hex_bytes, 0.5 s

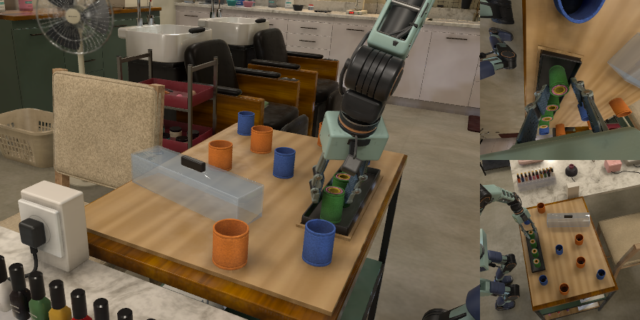R 194 372 780, -2 90 44, -100 0 -6, 52. Base. Camera 443, 2 37 93, 100 -4 0

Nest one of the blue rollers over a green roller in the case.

3CB8E77EC7A47F67489B5800800800
